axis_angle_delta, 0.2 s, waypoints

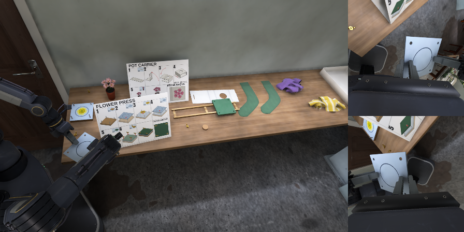R 398 -144 255, -16 46 -87, 28 -83 -49, 14. L 354 -16 256, 16 -46 -87, 29 -83 48, 13. Base. Camera 308 -661 1172, 46 40 -79, 74 -66 9

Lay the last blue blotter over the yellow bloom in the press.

right position: 0.0 0.2 0.0; rotation: 0.22 -0.34 0.91 0.3; gripper: 1.1
left position: 0.1 -0.1 0.0; rotation: -0.23 -0.20 -0.95 0.1; gripper: 1.1
base: 0.0 0.7 -0.6
